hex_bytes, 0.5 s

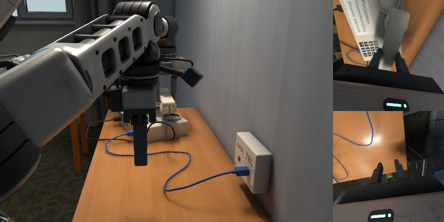R -43 215 444, 0 100 0, 9 0 -100, 33. L -3 230 866, 0 100 0, 99 0 12, 37. Base. Camera 347, 0 30 95, 100 0 0

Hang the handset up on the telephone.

800800800800800800B3CA2C7EC82D8047FD426C0B800800800
